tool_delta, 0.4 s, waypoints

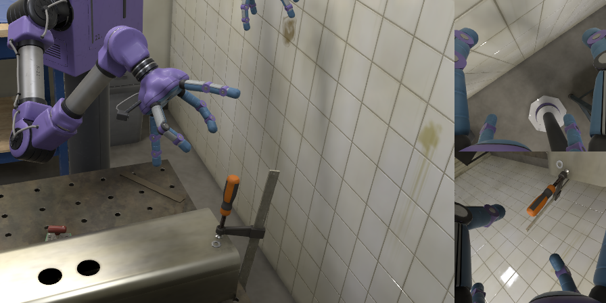R 4 745 1191, 69 59 -42, 44 13 89, 110, tips 0 -65 179, 146 0 158, 0 65 179, -146 0 158. L 222 724 1993, 43 90 -8, 49 -30 -82, 195, tips 0 110 179, 110 0 179, 0 -110 179, -110 0 179. Camera 1136, 5 55 83, 100 -10 0

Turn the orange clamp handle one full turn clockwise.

done
